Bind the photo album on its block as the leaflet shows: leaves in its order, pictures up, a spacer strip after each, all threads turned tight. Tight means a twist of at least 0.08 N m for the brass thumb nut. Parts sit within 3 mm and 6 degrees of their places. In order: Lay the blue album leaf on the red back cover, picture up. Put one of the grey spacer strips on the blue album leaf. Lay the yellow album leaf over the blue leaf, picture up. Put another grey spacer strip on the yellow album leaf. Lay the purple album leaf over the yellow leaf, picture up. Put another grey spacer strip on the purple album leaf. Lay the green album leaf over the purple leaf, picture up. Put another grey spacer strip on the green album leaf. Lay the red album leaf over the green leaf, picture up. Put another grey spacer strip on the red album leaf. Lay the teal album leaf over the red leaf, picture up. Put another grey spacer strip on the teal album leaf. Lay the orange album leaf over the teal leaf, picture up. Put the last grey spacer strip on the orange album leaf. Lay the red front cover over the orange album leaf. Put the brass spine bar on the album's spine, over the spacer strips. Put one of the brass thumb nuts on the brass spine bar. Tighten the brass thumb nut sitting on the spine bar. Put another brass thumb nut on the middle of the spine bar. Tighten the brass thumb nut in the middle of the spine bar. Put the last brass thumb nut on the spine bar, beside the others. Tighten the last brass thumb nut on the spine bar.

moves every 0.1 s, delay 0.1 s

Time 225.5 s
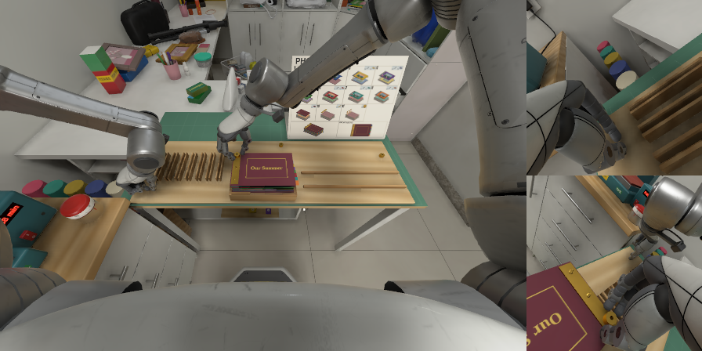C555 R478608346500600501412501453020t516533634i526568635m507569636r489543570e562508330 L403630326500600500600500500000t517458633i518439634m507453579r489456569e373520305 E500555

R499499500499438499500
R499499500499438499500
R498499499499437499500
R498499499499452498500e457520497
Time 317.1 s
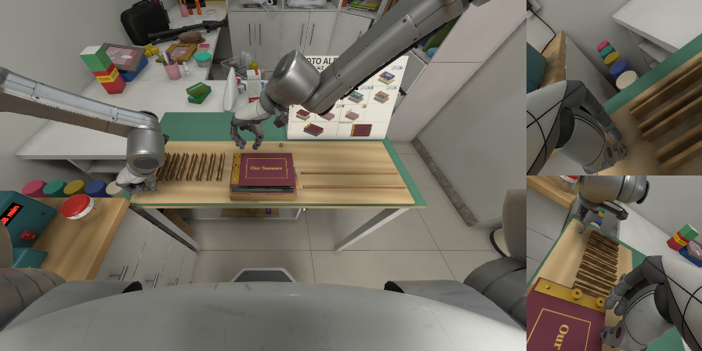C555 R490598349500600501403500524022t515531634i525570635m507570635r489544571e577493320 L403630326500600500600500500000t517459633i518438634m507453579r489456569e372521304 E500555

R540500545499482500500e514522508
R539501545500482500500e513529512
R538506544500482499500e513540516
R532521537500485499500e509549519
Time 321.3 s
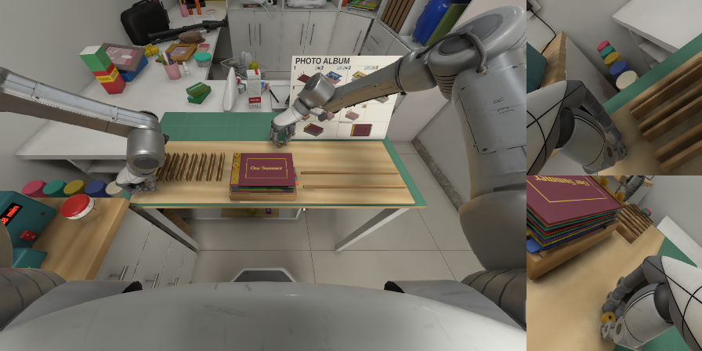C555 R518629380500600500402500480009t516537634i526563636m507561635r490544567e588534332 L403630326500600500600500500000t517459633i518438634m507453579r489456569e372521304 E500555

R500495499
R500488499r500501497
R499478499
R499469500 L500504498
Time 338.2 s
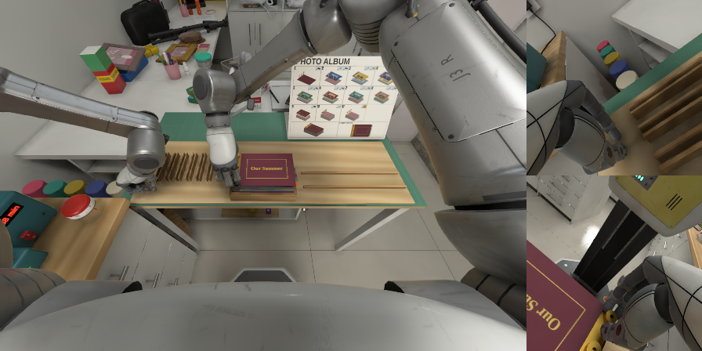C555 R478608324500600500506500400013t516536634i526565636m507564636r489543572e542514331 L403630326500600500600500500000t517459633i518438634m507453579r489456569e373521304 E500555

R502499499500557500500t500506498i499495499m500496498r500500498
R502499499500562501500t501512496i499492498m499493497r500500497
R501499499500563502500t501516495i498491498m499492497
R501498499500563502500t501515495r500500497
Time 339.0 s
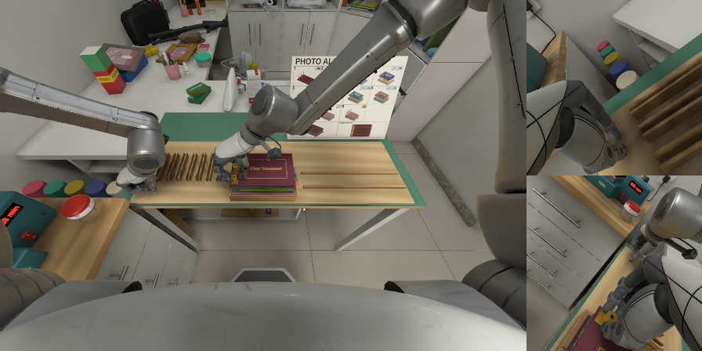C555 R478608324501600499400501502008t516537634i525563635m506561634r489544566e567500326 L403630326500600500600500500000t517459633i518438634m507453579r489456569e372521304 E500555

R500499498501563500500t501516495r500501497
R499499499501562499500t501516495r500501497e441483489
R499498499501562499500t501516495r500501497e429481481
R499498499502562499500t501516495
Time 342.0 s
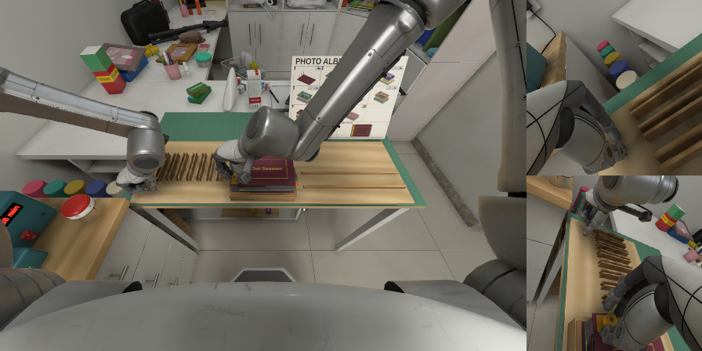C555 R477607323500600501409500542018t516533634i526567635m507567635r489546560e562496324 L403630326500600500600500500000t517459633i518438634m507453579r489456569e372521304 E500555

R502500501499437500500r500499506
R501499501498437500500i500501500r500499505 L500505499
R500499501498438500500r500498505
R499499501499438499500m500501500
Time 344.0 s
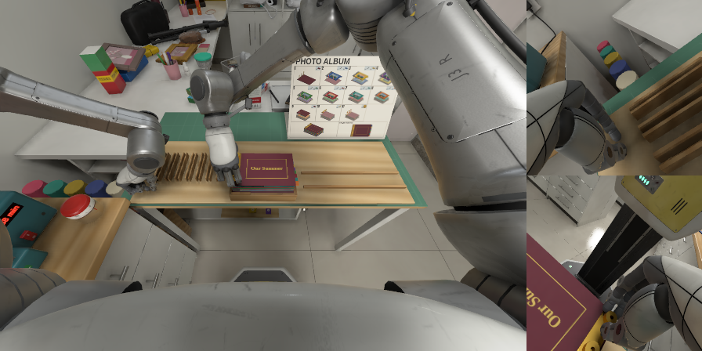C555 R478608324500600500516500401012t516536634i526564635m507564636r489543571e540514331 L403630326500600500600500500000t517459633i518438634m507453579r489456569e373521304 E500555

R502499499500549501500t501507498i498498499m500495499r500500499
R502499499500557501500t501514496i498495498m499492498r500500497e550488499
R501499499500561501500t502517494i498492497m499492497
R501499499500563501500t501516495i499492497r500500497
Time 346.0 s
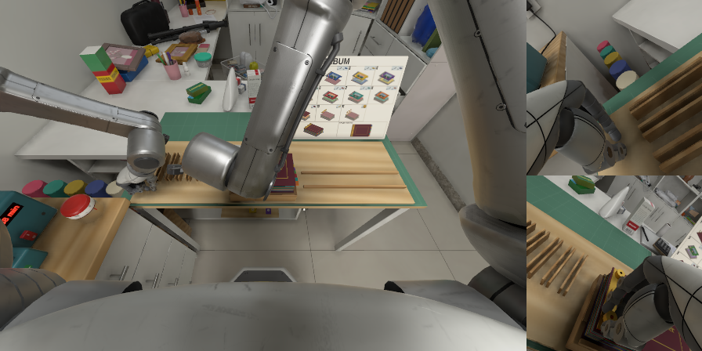C555 R478608323500600500512500599008t517538634i526562635m506562635r489547560e527488313 L403630327500600500600500500000t517459633i518438634m507453579r489456569e373521304 E500555

Rt499508498i499496499m500496499
R500499499500499500500t500503499i500499499m500498499
R500499499500497500500t500500499i500501500m499500500
R500499499500495500500
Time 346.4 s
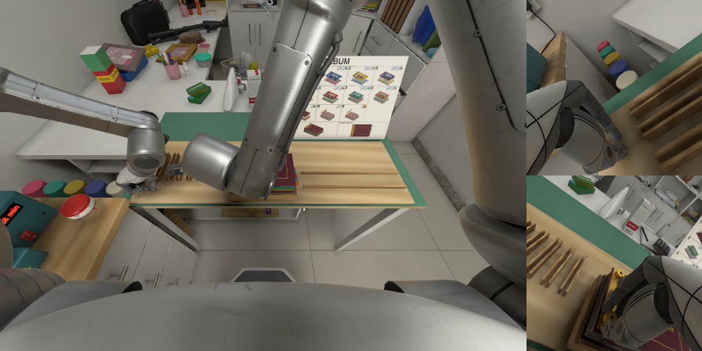C555 R478608323500600500511500599009t516537634i526563636m506562636r489547560e527488313 L403630327500600500600500500000t517459633i518438634m507453579r489456569e373521304 E500555

R500499499500491500500t500499500i500501500m500501499
R501499500500479500500m500501499e520502509
R501500500500465500500t500497500i500503500m500503499
R501500500499451500500i500503500m500503500e555512522
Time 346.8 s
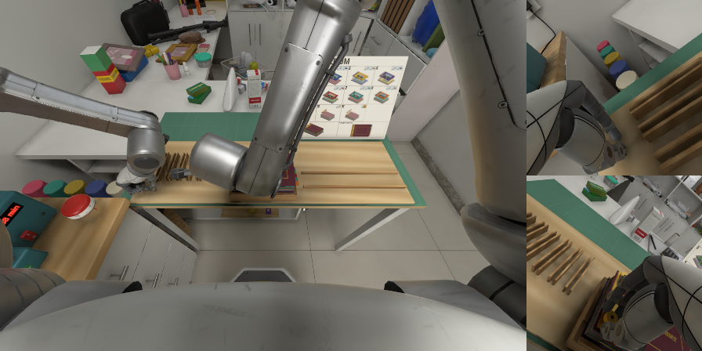C555 R478608323500600500496500600012t516536634i526564635m506564635r489547560e531488315 L403630327500600500600500500000t517459633i518438634m507453579r489456569e373521304 E500555

R502500500499442501500t500497500m500503500e568516522
R502499500499438501500t500499500i500502500m500503500r500499502
R503500500499437501500m500501500r500498504
R502500500499437501500m501501500r500499506
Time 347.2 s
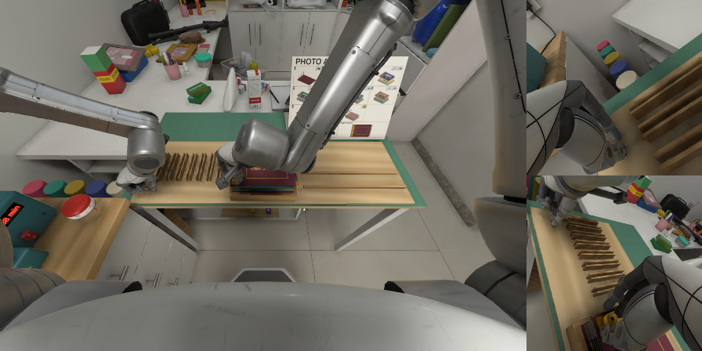C555 R477608323501600500428500569018t516533634i526567635m506568635r489547561e553493322 L403630327500600500600500500000t517459633i518438634m507453579r489456569e372521304 E500555

R502500501499437501500t500499501r500499506
R501499501499438501500r500499506
R501500501499438500500i499500500e501528513
R501500501499438500500r500499503
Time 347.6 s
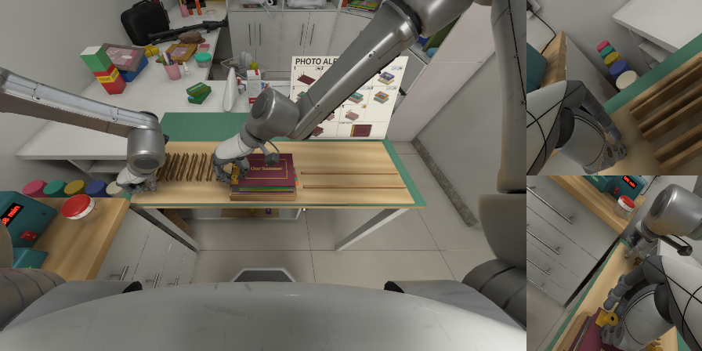C555 R477608323500600501401501487020t516532634i526568635m507569635r489545568e567501326 L403630326500600500600500500000t517459633i518438634m507453579r489456569e372521304 E500555

R501500502498437499500
R499499501498437499500
R498499500499438499500e448517506
R498499499499438499500
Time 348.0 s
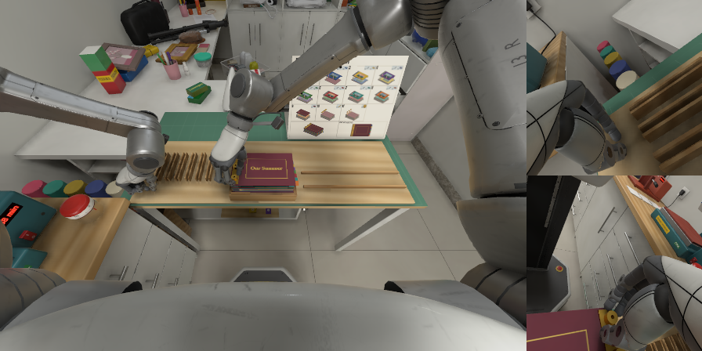C555 R478608324500600501448501415020t516532635i525568635m507569635r489544571e558511331 L403630326500600500600500500000t517459633i518438634m507453579r489456569e372521304 E500555

R499499499499442499500
R499499499500462499500
R499499499500484498500
L501504499
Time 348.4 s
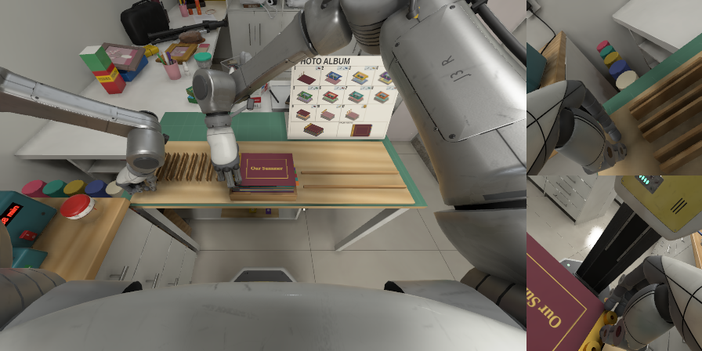C555 R478608324499600500520500402020t516532635i525568635m507569635r489544571e541515331 L403630326500600500600500500000t517459633i518438634m507453579r489456569e373521304 E500555

hold
hold
hold
R501500499
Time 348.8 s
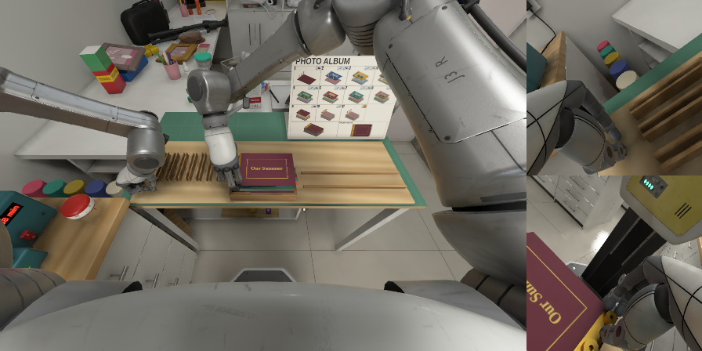C555 R478608324500600500523500403020t516532635i525568635m507569635r489544571e538515331 L403630326500600500600500500000t517459633i518438634m507453579r489456569e373521304 E500555

R501501499
hold
hold
hold
R501499500500501501500t501504500i500496500m500497500
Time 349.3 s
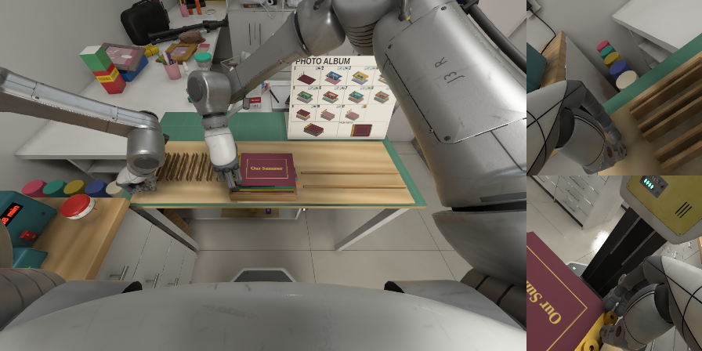C555 R478608324501600500523500403020t516532635i525568635m507569635r489544571e538515331 L403630326500600500600500500000t517459633i518438634m507453579r489456569e373521304 E500555

R501499500500503501500t501506500i500495500m500496500
R500499500500505500500t501506500i500495500m500496500
R500499499500509500500t501505500i500495500m500496500
R501499499500522500500t500500499i500499499m500495500e517497502
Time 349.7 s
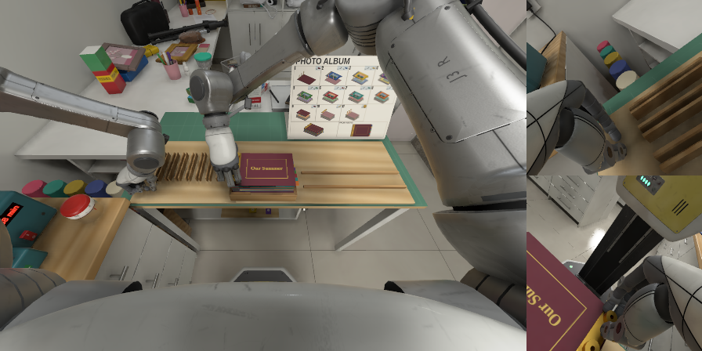C555 R477608324500600500518500402012t516536635i525565636m507565635r489544571e539515331 L403630326500600500600500500000t517459633i518438634m507453579r489456569e373521304 E500555

R502500499500536501500t500503499i500498499m500499500
R502500499500549501500t501509497i499496498m500499499
R501499500500557501500t502516495i499493498m499496497r500500497
R501499499500561501500t502520493i498491497m499493496
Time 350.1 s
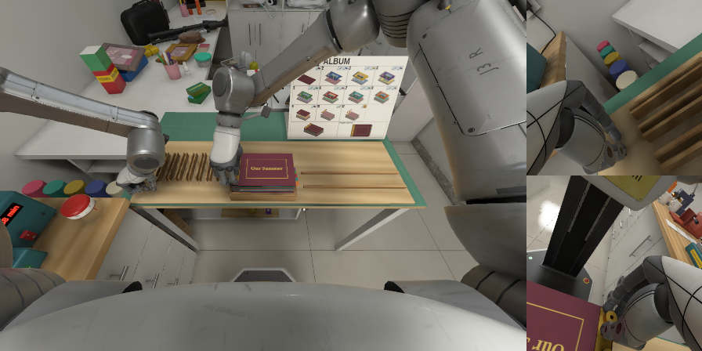C555 R478608324500600500464501407010t516537634i526563635m507564635r489544571e551513332 L403630326500600500600500500000t517459633i518438634m507453579r489456569e373521304 E500555

R501499498500563501500t502519494r500500497
R501499498500563501500t502518494i498491497m500495498r500500497
R500498498500563501500t502518494r500500497
R500498498500563501500t501518494r500500497
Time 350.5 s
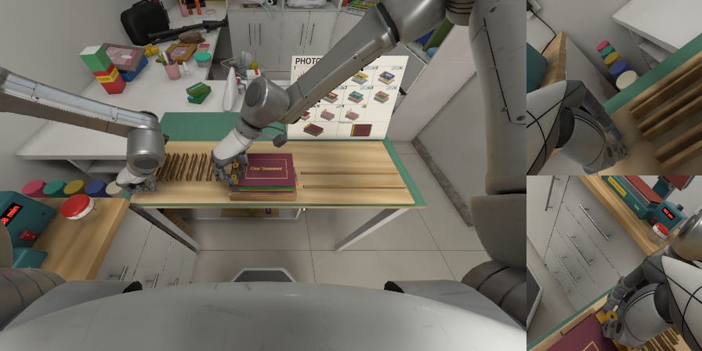C555 R478608324501600500405501469008t517539634i526563635m506562634r489544567e566505328 L403630326500600500600500500000t517459633i518438634m507453579r489456569e372521304 E500555

R500498498501563501500t501518494r500501497
R499499498501563501500t501518494r500501497
R499499498501563500500t501518494r500501497
R499499498501562500500t501518494r500501497e440483489
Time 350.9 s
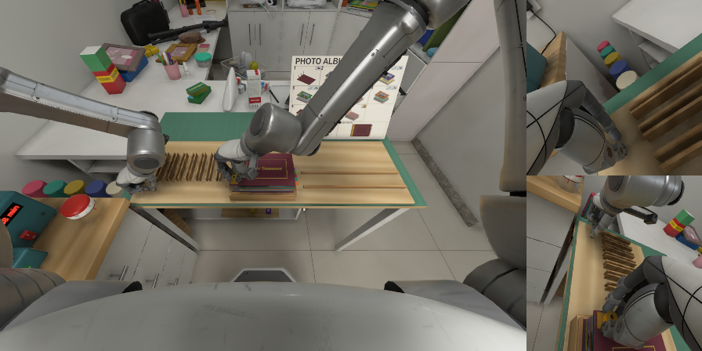C555 R478608324499600498416500555008t516538634i526562635m506562634r489545563e562496324 L403630326500600500600500500000t517459633i518438634m507453579r489456569e372521304 E500555

R499499498502562499500t501518494
R499499499502562499500t501518494r500501499e426483475 L500505499
R499499499501559498500t501518494r500501499
R499499499501538498500t501518494
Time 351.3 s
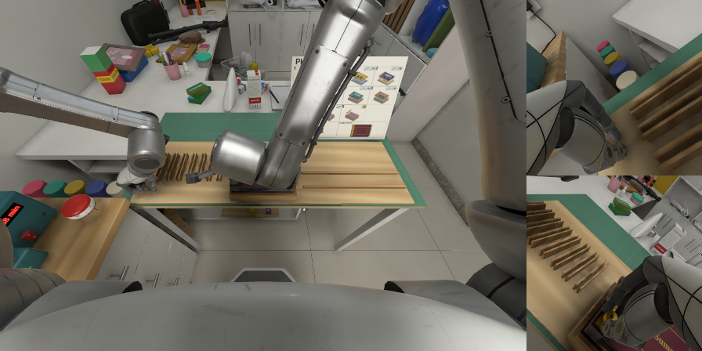C555 R478608324499600499489501599008t517538634i526563635m506562634r489546560e537489318 L403630327500600500600500500000t517459633i518438634m507453579r489456569e373521305 E500555

R500499499501515499500t501518494 L500504499
Rt501517494i498491497 L501504499
Rt501517494
Rt500513496i499493498m500496499
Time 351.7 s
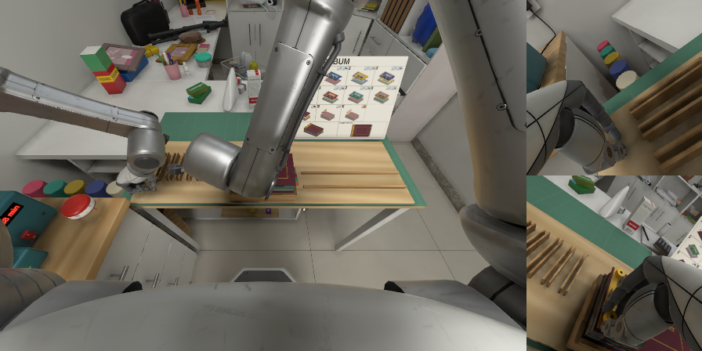C555 R478608323499600500512500599008t517539634i526563635m506562634r489546560e527488313 L403630327500600500600500500000t517459633i518438634m507453579r489456569e373521304 E500555

Rt500504498i500497499m500499499
R500499500500498500500t500499500i500501500m500501500
R500499499500495500500
R500499499500490500500i499501500m500501500
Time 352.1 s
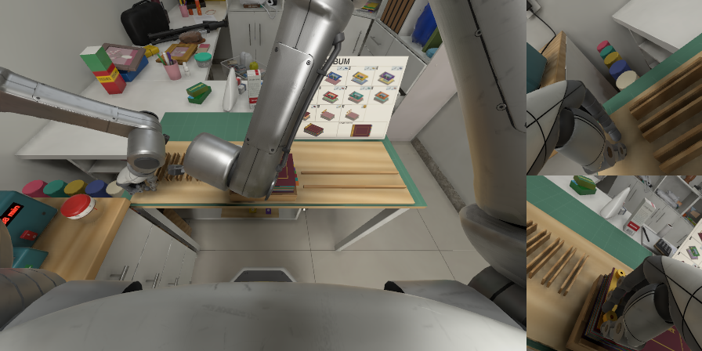C555 R478608323500600500510500600011t516537634i526564636m506563635r489546560e527488313 L403630327500600500600500500000t517459633i518438634m507453579r489456569e373521304 E500555

R500499499500478500500t500500499i500501500m500501500e519502508
R501499500500465500500t500497500i500503500m500503500
R501499500500452500500t499496500i500504500m500505500e554512522
R502500500500443501500t499496500e567517523
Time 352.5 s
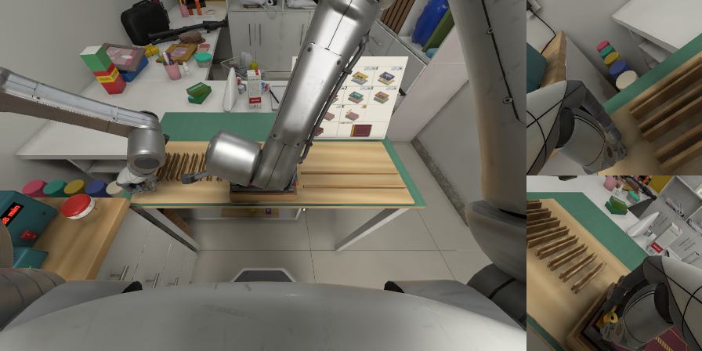C555 R478608323501600500473500596015t516535634i526566636m506566635r489546560e535488317 L403630327500600500600500500000t517459633i518438634m507453579r489456569e373521305 E500555

R502500500500438501500m500502500r500499503
R503500500499437501500t500499500r500498506
R502500500499437501500r501497507
R502500501499437501500r500498507
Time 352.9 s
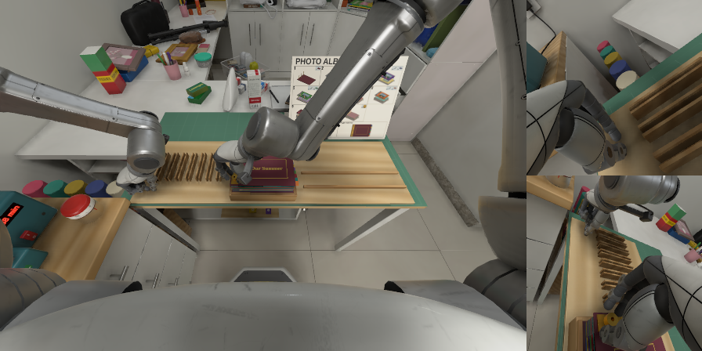C555 R478608323501600501409500542021t515532634i526569636m506569635r489545564e559495324 L403630326500600500600500500000t517459633i518438634m507453579r489456569e372521304 E500555

R501499501499437500500r500499505
R501499501499438500500r500500504e502527513
R500499501498438500500
R500500501498438500500
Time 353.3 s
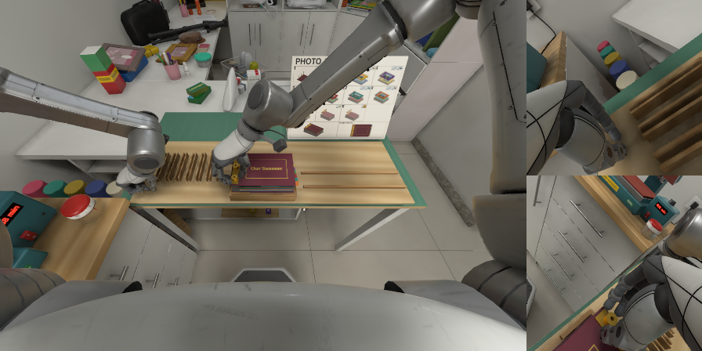C555 R478608324500600502410501456021t516532634i526569636m506569635r489543570e567503328 L403630326500600500600500500000t517459633i518438634m507453579r489456569e372521304 E500555

R499499501499438499500
R499499500499438499500
R498499499499437499500
R498499499499441499500
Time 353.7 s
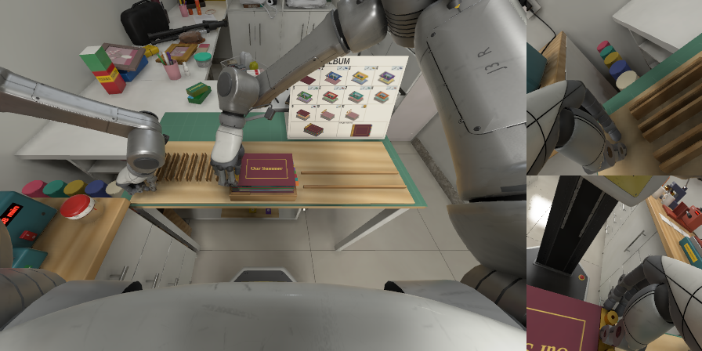C555 R478608324499600501478500402021t516532634i526569636m506569635r489543571e554513332 L403630326500600500600500500000t517459633i518438634m507453579r489456569e373521304 E500555

R498499499500462498500e462505496
R499499499500485498500
R500499499
hold
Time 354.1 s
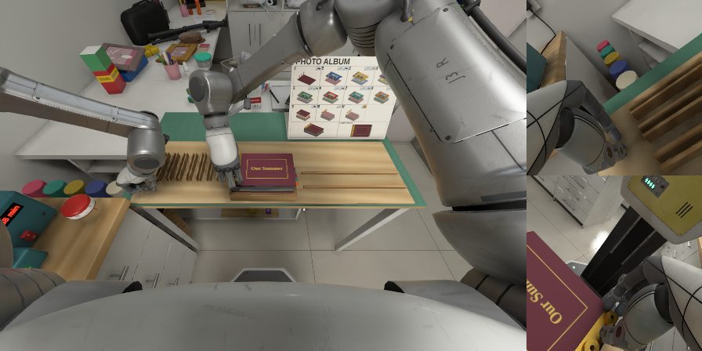C555 R478608324500600500523500403021t516532634i526569636m506569635r489543571e540516331 L403630326500600500600500500000t517459633i518438634m507453579r489456569e373521304 E500555

Rt500502500i500497500
R499499499500501500500t501505500i500494500m500496501
R500499499500503500500t501505500
R500499499500505500500t501505500i500494500m500496500
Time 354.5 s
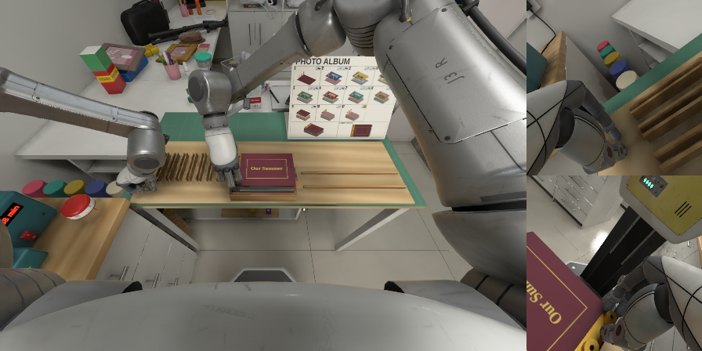C555 R478608324500600500522500402015t516535634i526565636m506567635r489543571e539516331 L403630326500600500600500500000t517459633i518438634m507453579r489456569e373521304 E500555

R501500499500509500500t500502500i500499500m500494500
R501500499500521500500t500500499
R501500499500535501500i499500499m500495500e530496503
R502499499500549501500t501506499i499494499m500499499
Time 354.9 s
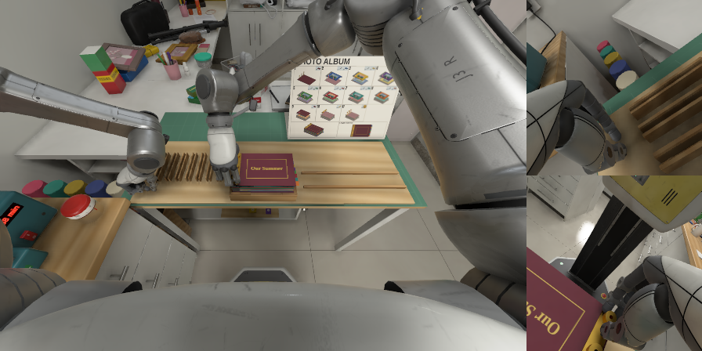C555 R478608324501600500500500400011t516536634i526564636m506562636r489543571e543515332 L403630326500600500600500500000t517459633i518438634m507453579r489456569e373521304 E500555

R502499500500558501500t501513497i498491498m500498498r500500498
R502499500500562501500t502520494i498488496m500495496r500500497
R502499499500563501500t502519494m500493496r500500497
R501499498500563501500t502518494i498489496r500500497
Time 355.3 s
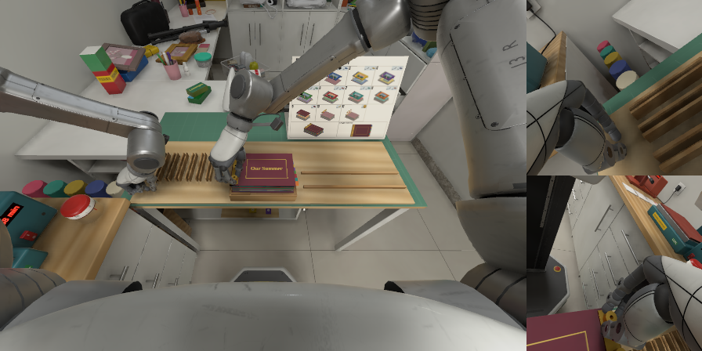C555 R478608324501600500428501431008t516538634i526562636m507562635r489543569e560510331 L403630326500600500600500500000t517459633i518438634m507453579r489456569e372521304 E500555

R501499498500563501500t502518494r500500497
R500498498501563501500t502519494r500500497
R500498498501563501500t502519494r500500497
R500498498501563501500t502519494r500501497
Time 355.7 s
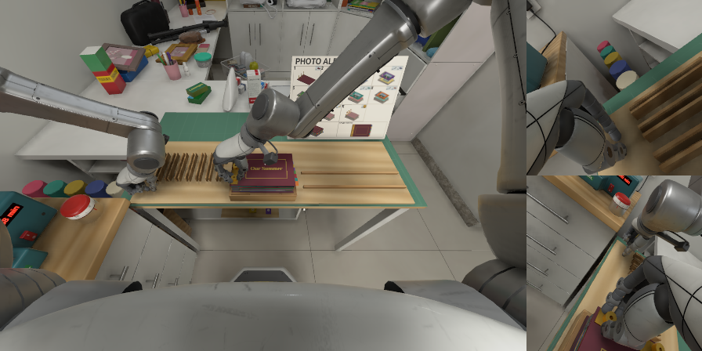C555 R477608324500600499401501513008t516537635i526561636m507561635r489543565e567500326 L403630326500600500600500500000t517459633i518438634m507453579r489456569e372521304 E500555

R500499498501562500500t502519494r500501497
R499499498501562499500t502519493e438481486
R499499498501562499500t502519493r500501498e427480479
R499499498502563499500t502519493
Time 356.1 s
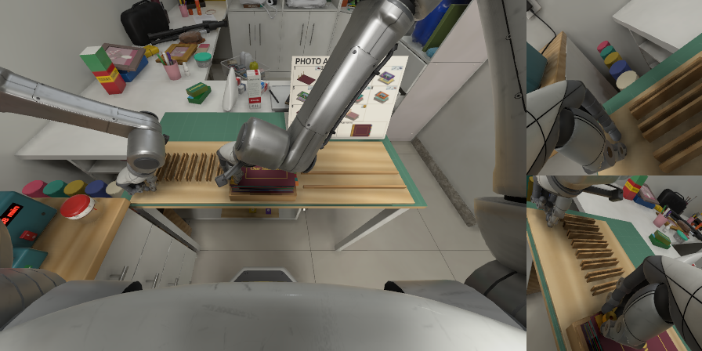C555 R478608323499600498447501585008t516538635i526561636m507561635r489544562e551492322 L403630326500600500600500500000t517459633i518438634m507453579r489456569e372521304 E500555

R499499498502559499500t502519494r500501499e432487471
R499499498502538498500t502518494r500502499
Rt502518494
R500499499501503499500t501518494
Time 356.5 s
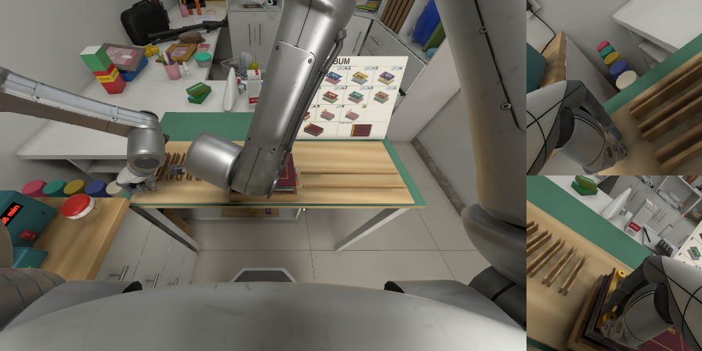C555 R478608324500600500511500599007t516538634i526562636m507562635r489546560e527486313 L403630327500600500600500500000t517459633i518438634m507453579r489456569e373521305 E500555

Rt501518494
R500499499500500500500t501518494
Rt501518494
Rt501513496i498492498m500495498
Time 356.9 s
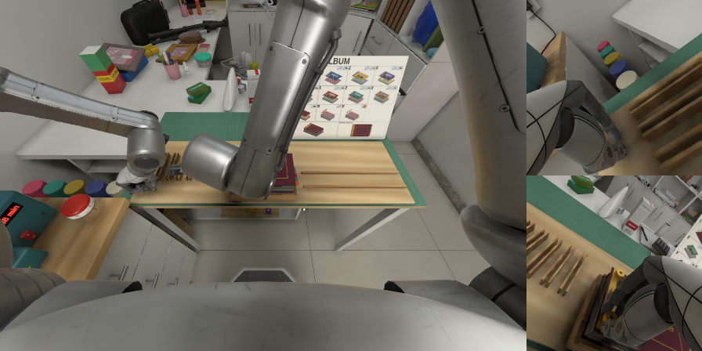C555 R478608323500600500512500599007t516538634i527562636m507562635r489547560e525486312 L403630327500600500600500500000t517459633i518438634m507453579r489456569e373521304 E500555

R500499499500499500500t500505499i499497499m500498499
R499499499500497500500t500499500i500500499m500501500
R500499499500495500500i500500499
R500499499500491500500t500499500i500501500m500501500
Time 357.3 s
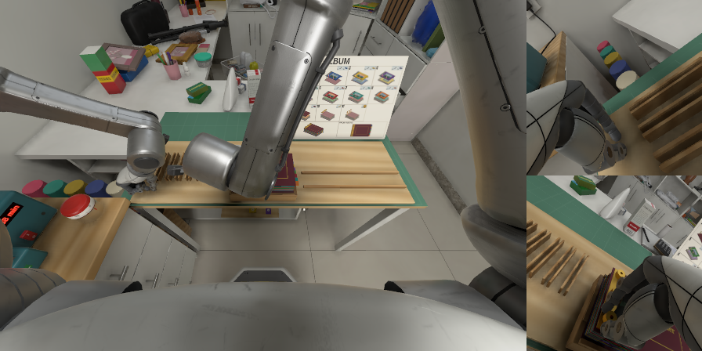C555 R478608323500600500510500600010t516537635i527563636m507563635r489547560e526486312 L403630327500600500600500500000t517459633i518438634m507453579r489456569e373521304 E500555

R500499500500478500500
R500499500500464500500t500497500i500503500m500503500e537507518
R501499500500452501500t499495499i499506499m500506499r500499503
R502500499499443501500m500506499r500497507e567517524
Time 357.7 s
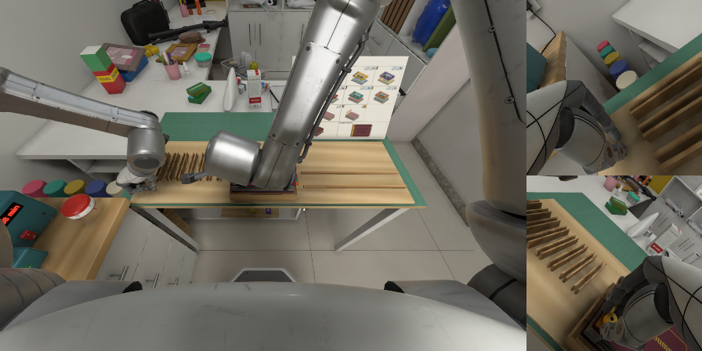C555 R477608323501600500473500596015t516535635i527565636m507566635r489547560e534488316 L403630327500600500600500500000t517459633i518438634m507453579r489456569e373521304 E500555

R503500500499438501500t500498500i499503500m500503500r500497507
R503500500499437501500m500500501r500498507
R502500500499437501500t500501500r500499505
R502500501499437501500
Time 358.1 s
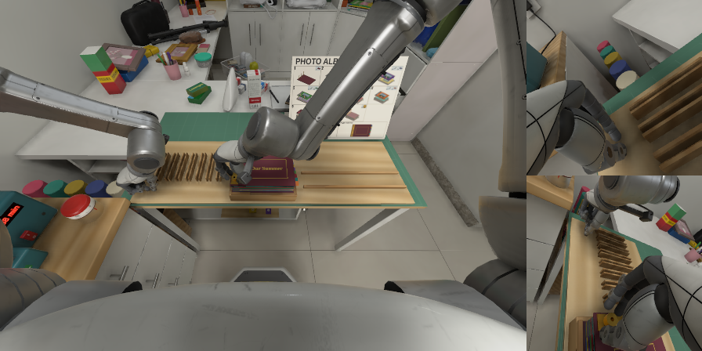C555 R477608323501600501409500542022t515532634i526569636m507570635r489544569e559494323 L403630326500600500600500500000t517459633i518438634m507453579r489456569e372521304 E500555

R501499501499437501500m500499500
R501500501499438500500e503531515
R500499501499438500500
R501500502499438499500
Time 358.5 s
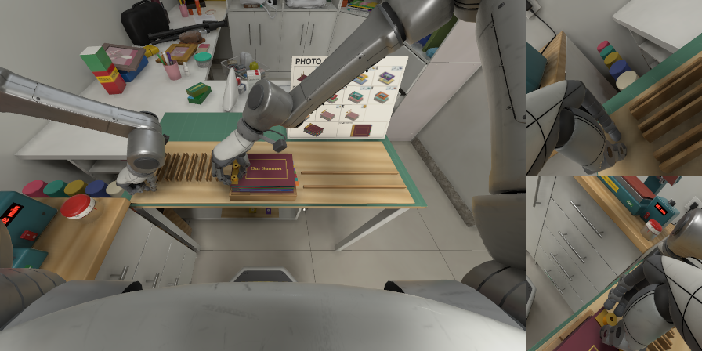C555 R478608323500600502410501456020t516533634i526569636m507569636r489543571e568504328 L403630326500600500600500500000t517459633i518438634m507453579r489456569e372521304 E500555

R500499501498437499500
R499499500499437499500
R498499499499438499500e442513501
R498499499500442499500
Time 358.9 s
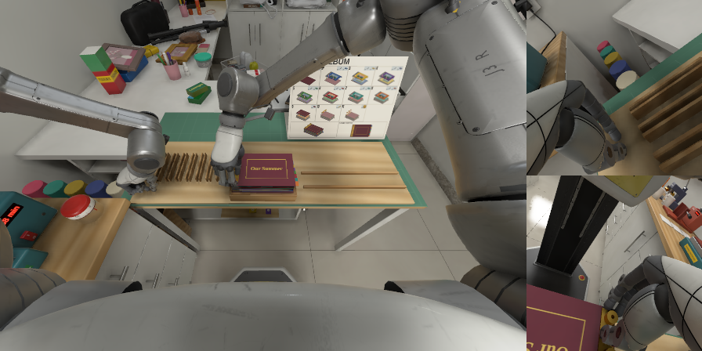C555 R478608324499600501478501402020t516533634i526569636m507569635r489543571e554514332 L403630326500600500600500500000t517459633i518438634m507453579r489456569e373521304 E500555

R498499499500462498500
R499499499500484498500
hold
hold
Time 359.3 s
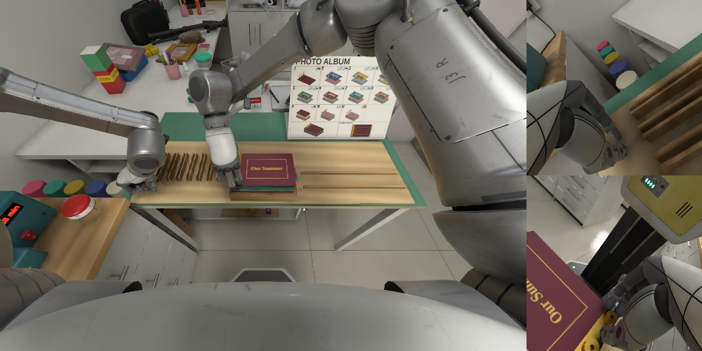C555 R478608324500600500523500403020t516533634i526569636m507569635r489543571e540516331 L403630326500600500600500500000t517459633i518438634m507453579r489456569e373521304 E500555

R499499498500502500500t500501500i500497500m500498500
R499499498500503500500t501504501i500494500m500495500
R500499499500505500500i500494500m500495500
R501499499500509500500t501504500i500494500m500494500
